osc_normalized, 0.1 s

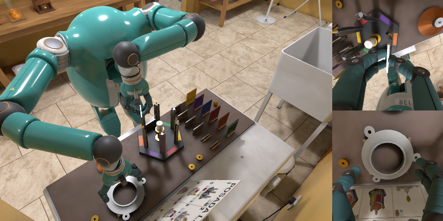R 536 -286 87, -1 1 -100, 0 100 1, 104, tips 0 -61 145, 12 60 147, -12 60 147. L 397 -99 213, 5 7 -100, -51 -86 -9, 0, tips 0 8 144, 12 -7 146, -12 -6 146. Base. Camera 847 -362 777, -51 44 -74, 65 76 0

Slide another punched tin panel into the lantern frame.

[0.000, 0.000, 0.000, 0.000, 0.000, 0.000, -0.65, 0.000, 0.000, 0.000, 0.000, 0.000, 0.000, 0.000, 0.000, 0.000, 0.000, 0.000, -0.035, 0.000, 0.000, 0.000, 1.00, 0.000, 0.000, 0.000, 0.000, 0.000, 0.000, 0.000, 0.000, 0.000, 0.000, 0.000, 0.000]
